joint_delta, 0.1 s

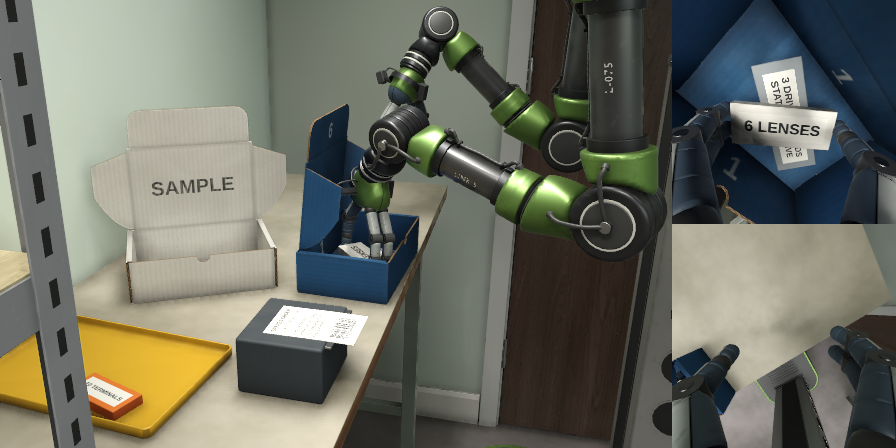R joints 7 -6 139 34 -106 121, 421 -214 964, 17 -12 -98, -41 -91 4, 100, tips 0 -59 145, 12 58 147, -12 57 147. L joints -18 -16 124 14 -69 149, 405 103 832, 9 8 -99, 69 -73 0, 107, tips 0 61 146, 12 -62 147, -12 -63 146. Torso joints 616. Base. Camera 94 1165 1279, 30 -89 -33, -95 -32 0

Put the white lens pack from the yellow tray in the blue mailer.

R500500500500500500499t500500501i500500500m500500500 L501500499501501499504t500502500i500497500m500498500 B500500500
